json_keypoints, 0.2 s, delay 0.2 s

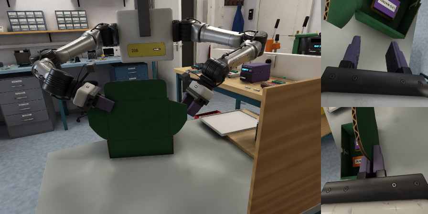R 608 -108 211, -4 86 -50, 100 3 -2, 3. L 534 165 155, 10 -59 -80, -95 -30 10, 50. Camera 1248 67 429, -94 -1 -34, 1 100 -5
{"right": {"points": [612.7, -211.6, 271.7, 597.0, -108.3, 211.5, 619.6, -107.6, 211.2]}, "left": {"points": [522.0, 236.8, 250.6, 500.8, 155.0, 158.5, 566.9, 175.7, 151.2]}}

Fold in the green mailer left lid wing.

{"right": {"points": [613.0, -211.6, 271.4, 598.4, -108.3, 211.3, 618.4, -107.6, 211.0]}, "left": {"points": [559.5, 291.5, 227.7, 527.3, 188.0, 165.6, 596.9, 191.1, 163.4]}}
